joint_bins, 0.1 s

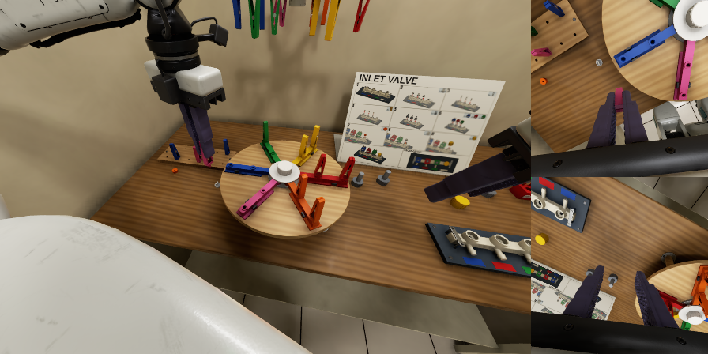R joints 135 43 -106 118 108 -77 37, 433 -138 234, 36 10 -93, -55 83 -12, 50. L joints 139 65 -115 117 -65 100 45, 361 308 201, 1 2 -100, -6 -100 -2, 11. Torso joints 323. Base. Head 28 46. Camera 141 38 444, 61 33 -72, 47 -88 0

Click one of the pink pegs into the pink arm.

128 128 128 128 128 128 128 99 132 113 129 134 139 120 136 0 128 128 128 128 128 128
